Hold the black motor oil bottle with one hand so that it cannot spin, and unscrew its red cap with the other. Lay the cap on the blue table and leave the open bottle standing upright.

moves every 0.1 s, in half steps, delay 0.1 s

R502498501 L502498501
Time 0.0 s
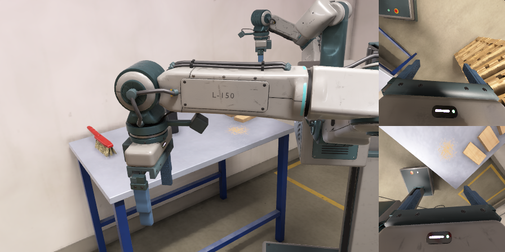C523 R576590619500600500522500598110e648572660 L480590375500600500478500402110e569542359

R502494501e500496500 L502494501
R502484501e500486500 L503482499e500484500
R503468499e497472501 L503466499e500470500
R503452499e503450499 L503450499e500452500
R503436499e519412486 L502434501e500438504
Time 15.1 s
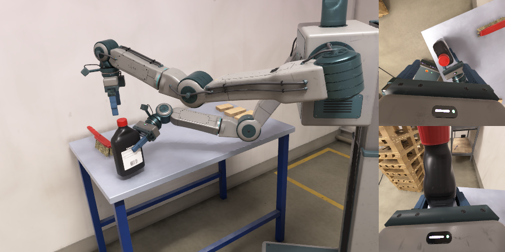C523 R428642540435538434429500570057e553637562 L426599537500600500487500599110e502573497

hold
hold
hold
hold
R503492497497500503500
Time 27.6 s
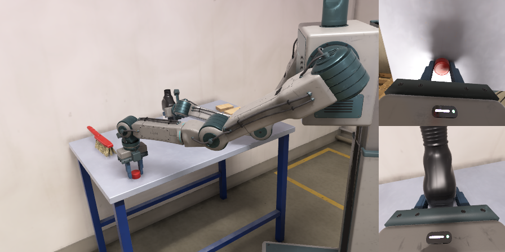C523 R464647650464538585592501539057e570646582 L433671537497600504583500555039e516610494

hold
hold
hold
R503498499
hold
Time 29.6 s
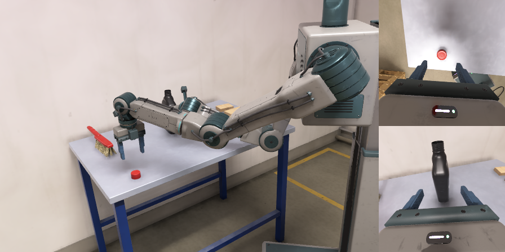C523 R474638627464538585592500539095e576651561 L434647536497600505583500555073e517609495

hold
hold
L498498499
L498500499
hold
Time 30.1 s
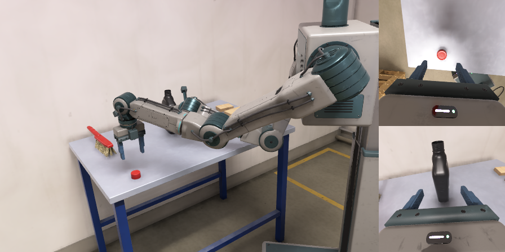C523 R474638627464538585592500539095e576651561 L434647536497600505583500555073e516609495

L501498498
hold
hold
hold
hold
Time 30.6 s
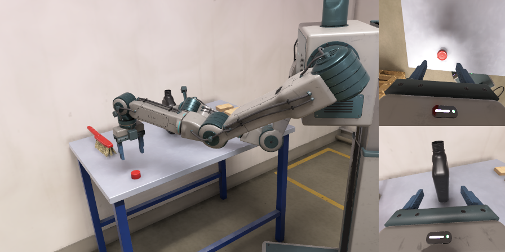C523 R474638627464538585592500539095e576651561 L434648536497600505583500555073e516609495

hold
hold
hold
hold
hold
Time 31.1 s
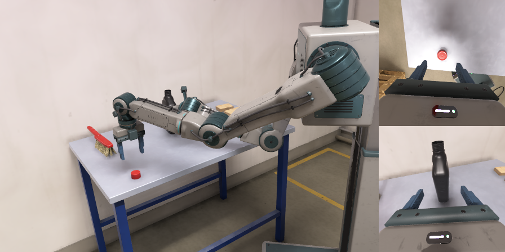C523 R474638627464538585592500539095e576651561 L433648536497600505583500555073e516609495

done
